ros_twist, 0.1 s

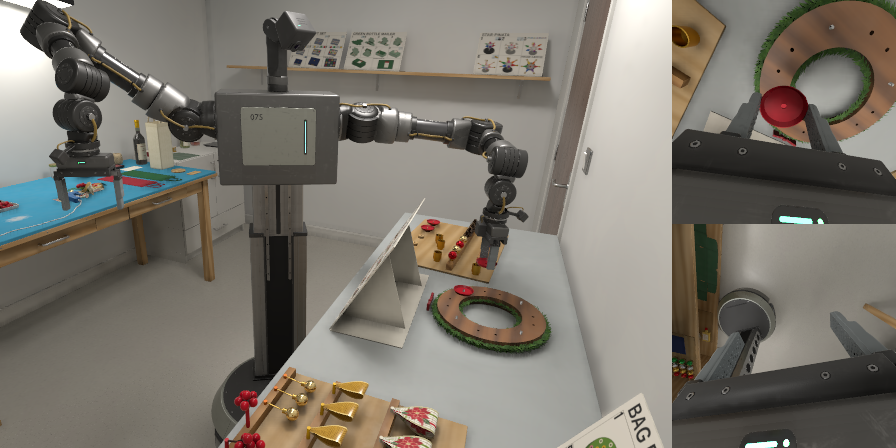R 345 -452 314, 0 0 -100, 0 -100 0, 110. L 379 579 137, 0 -1 -100, 98 -18 0, 56. Base. Camera 1397 -43 645, -92 16 -35, 16 99 3

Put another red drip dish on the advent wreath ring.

right_twist: {linear: {x: 0.000, y: 0.000, z: 0.000}, angular: {x: 0.00, y: 0.00, z: 0.00}}
right_gripper: {position: 0.110}
left_twist: {linear: {x: 0.228, y: 0.008, z: -0.004}, angular: {x: 0.00, y: 0.00, z: 0.00}}
left_gripper: {position: 0.046}
cmd_vel: {linear: {x: 0.000, y: 0.000}, angular: {z: 0.00}}
